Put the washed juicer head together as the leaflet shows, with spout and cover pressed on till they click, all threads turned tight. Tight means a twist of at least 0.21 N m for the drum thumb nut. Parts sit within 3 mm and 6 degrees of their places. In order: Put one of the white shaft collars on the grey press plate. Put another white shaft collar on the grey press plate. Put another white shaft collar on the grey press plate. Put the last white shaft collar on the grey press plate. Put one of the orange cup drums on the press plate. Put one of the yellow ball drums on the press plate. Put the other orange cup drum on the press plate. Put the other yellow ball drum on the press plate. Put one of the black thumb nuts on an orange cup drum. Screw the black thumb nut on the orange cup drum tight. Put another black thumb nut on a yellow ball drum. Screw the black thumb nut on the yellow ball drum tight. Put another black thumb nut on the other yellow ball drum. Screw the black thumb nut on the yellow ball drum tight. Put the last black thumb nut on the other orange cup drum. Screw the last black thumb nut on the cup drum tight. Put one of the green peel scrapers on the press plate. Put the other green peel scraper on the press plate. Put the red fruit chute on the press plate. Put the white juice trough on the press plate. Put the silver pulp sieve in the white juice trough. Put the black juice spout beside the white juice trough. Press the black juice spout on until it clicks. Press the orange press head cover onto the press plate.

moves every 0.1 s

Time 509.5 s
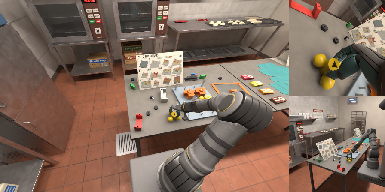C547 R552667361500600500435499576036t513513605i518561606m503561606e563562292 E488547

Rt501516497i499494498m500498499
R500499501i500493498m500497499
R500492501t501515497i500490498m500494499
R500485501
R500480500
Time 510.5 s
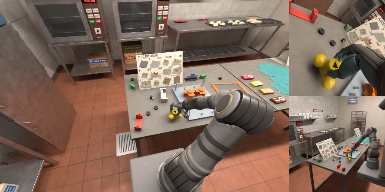C547 R553660361500600500435499576032t513516604i518560605m503562606e559558289 E488547

hold
R508489506500506500500
R516479512499512499500
R526468518500518499500
R532461522500522499500
R536457524500525499500
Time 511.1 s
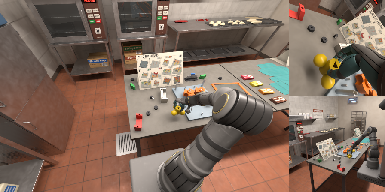C547 R559653365500600500447500585032t513516604i518560605m503562606e555556288 E488547

R537456526500526499500
R538460526500527498500
R538466526501527498500
R538477526501527498500
R538488526501526499500
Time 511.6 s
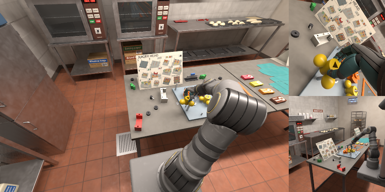C547 R574638375502600499480501598032t513516604i518560605m503562606e551554288 E488547

R538498527501526499500
R538504527501527499500
R538507527501527498500
R537509526501527498500
R535510524501525498500
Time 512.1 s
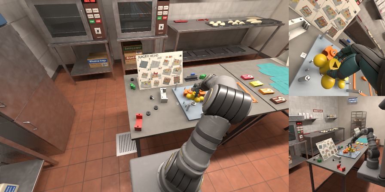C547 R589639385503600499516500599032t513516604i518560605m503562606e552559297 E488547

R530509521501522498500
R521506515501515498500
hold
hold
hold
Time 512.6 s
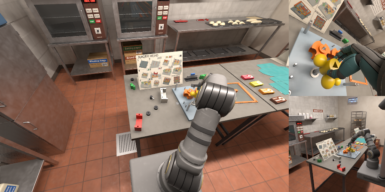C547 R597642390505600499536499593032t513516604i518560605m503562606e551563304 E488547

hold
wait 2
R500501500
R500503499500500499500
R500508499
R500512499
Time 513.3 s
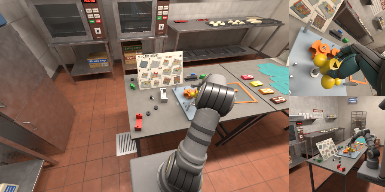C547 R597643390506600499536499593032t513516604i518560605m503562606e551563304 E488547

R500516500
R500518500
R500520500
R500522500
R500526500
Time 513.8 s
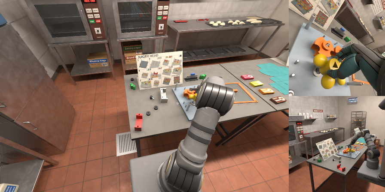C547 R597650390506600499536499593032t513516604i518560605m503562606e553565306 E488547

R500528500
R500526500
R500520500t500514497i499492498m501493497
R500512500
hold
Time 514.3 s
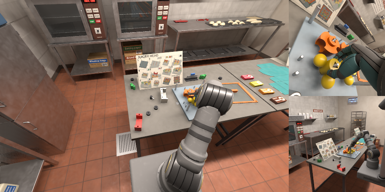C547 R597659390506600499536499593032t513516604i518560605m504561605e555569309 E488547

hold
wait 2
Rt500507499i500496499m500497499
R500498500t501500500i500500501m500499500
Rt500499500i500501500m500501500
R500497500t500499500i500502500m500502500
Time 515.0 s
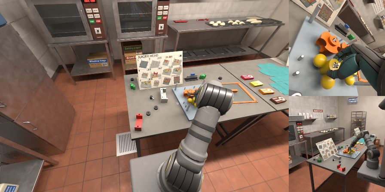C547 R597659390506600499536499593035t513514604i518561606m503562605e556569309 E488547

R499488500t500498500m500502500
R497477500t500501500i500500499m500500499
R487472500500500501500t500497500i500503500m500503500
R474473499i500505500m500504500
R456482499500500502500t500498500
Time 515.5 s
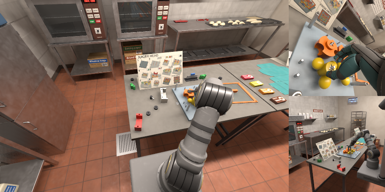C547 R594652390505600499536499593041t513512604i518565605m503565605e552565307 E488547

R442491498500501503500
R433498498500500503500
R431501497500500504500
R439502497
R452502498500500503500
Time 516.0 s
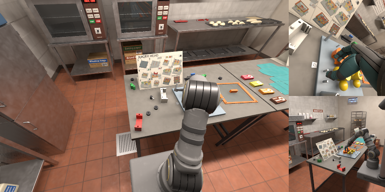C547 R570650389501600500536500593043t513511604i518567605m503567605e538560304 E488547

R469501499
hold
hold
hold
hold
R500500500
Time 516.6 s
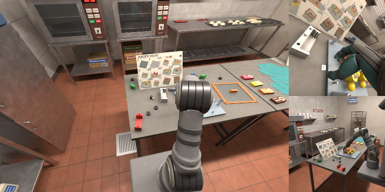C547 R562651389500600500536500593043t513511604i518567605m503567605e534559303 E488547

hold
B500503497
B500509491
B500516483
B500523476
B501529470
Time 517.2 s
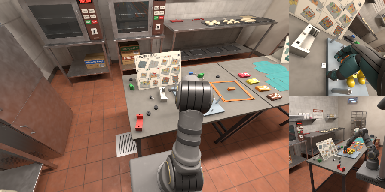C547 R562651389500600500536500593043t513511604i518567605m503567605e534559303 E488547

B501535464
B501540457
B501546451
B502551446
B503556441
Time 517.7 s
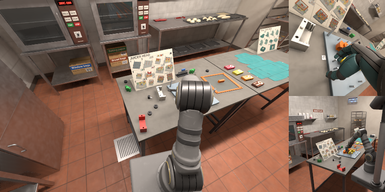C547 R562651389499600500536500593043t513511604i518567605m503567605e534559303 E488547

B503561437
B504565432
B504568429
B504570426
B504572424
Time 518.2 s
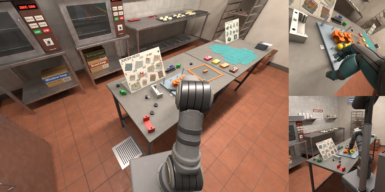C547 R562651389500600500536500593043t513511604i518567605m503567605e534559303 E488547

B505574421
B505576420
B505576420
B505576420
B505575421
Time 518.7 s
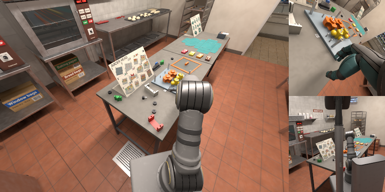C547 R562651389500600500536500593043t513511604i518567605m503567605e534559303 E488547

B505574422
B505572424
B504569427
B504566430
B503563434
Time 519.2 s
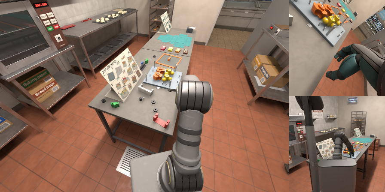C547 R562651389500600500536500593043t513511604i518567605m503567605e534559303 E488547

B503559438
B502555442
B502550447
B502545453
B502539459
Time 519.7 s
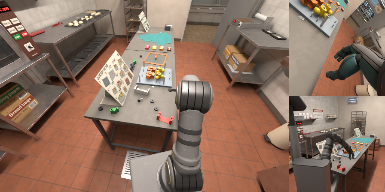C547 R562651389500600500536500593043t513511604i518567605m503567605e535559303 E488547

B501533465
B500526472
B500520479
B500514486
B500507492
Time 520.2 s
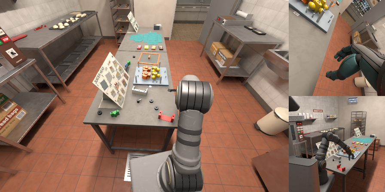C547 R562651389500600500536500593043t513511604i518567605m503567605e535559303 E488547

hold
hold
hold
hold
B500501499
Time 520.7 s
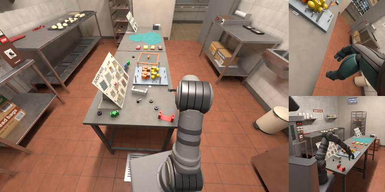C547 R562651389500600500536500593043t513511604i518567605m503567605e534559303 E488547

B499507496
B498518491
B496532484
B495544478
B494553473
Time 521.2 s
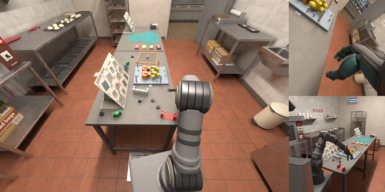C547 R562651389499600500536500593043t513511604i518567605m503567605e533559303 E488547

B493559470
B492564467
B493567466
B493566466
B493562468
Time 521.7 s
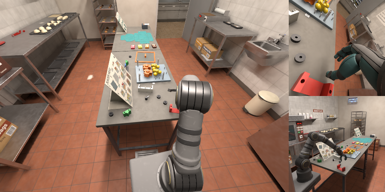C547 R562651389500600500536500593043t513511604i518567605m503567605e535559303 E488547

B494557471
B495549475
B495539480
B496526486
B498514492
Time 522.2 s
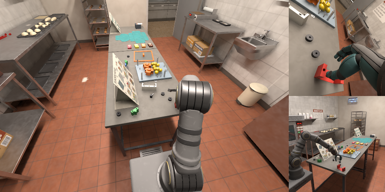C547 R563650389500600500536500593043t513511604i518567605m503567605e535559303 E488547

hold
hold
hold
hold
R498500499
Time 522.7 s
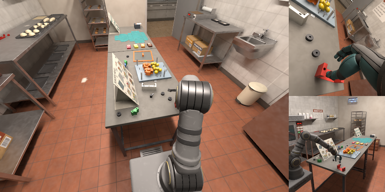C547 R562651389500600500536500593043t513511604i518567605m503567605e534559303 E488547

R489501493500503500500
R477503486500506500500
R461505478500509500500
R449507472500512500500
R440508469500514500500
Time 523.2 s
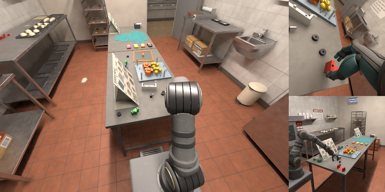C547 R552652383499600500543501590043t513511604i518567605m503567605e524558300 E488547

R435507469500515500500
R432506471500515499500
R430505473500515499500
R428506476500515499500
R427506478501516500500
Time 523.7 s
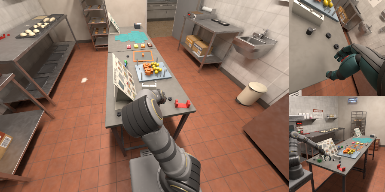C547 R527656372500600499561501579043t513511604i518567605m503567605e497563288 E488547

R426507481501516500500
R426508484500515500500
R425509487500515500500
R425509490500515500500
R425509493500515500500
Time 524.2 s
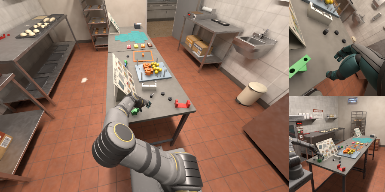C547 R498658366500600500576500565043t513511604i518567605m503567605e480577276 E488547

R425509496500515500500
R425509500499516501500
R426511502499516501500
R427513505500515501500
R430516507500514500500
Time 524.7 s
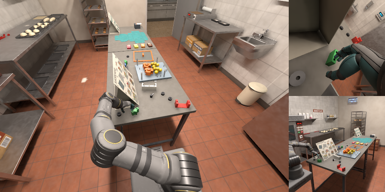C547 R468662366500600500588500547043t513511604i518567605m503567605e473592281 E488547

R444520506500511500500
R461523505499508501500
R479519503
R491511502500502501500
hold
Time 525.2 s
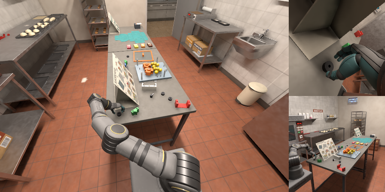C547 R452670367500600500593500537043t513511604i518567605m503567605e473605293 E488547

hold
hold
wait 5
R503505501t500506500i500495500m500495500
R504511501
R504516501i500495500
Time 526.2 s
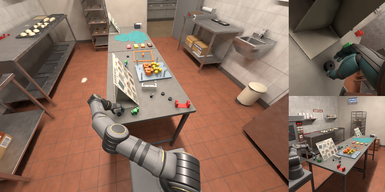C547 R453671368500600500593500537037t513515605i518564605m503564605e473606293 E488547

R502517501t500505500i500495500m500495500
R501512500i500496500
R501507500t499504500i500496500m500495500
Rt499504500i500496500m500495500
Rt500499500i499500500m500495500
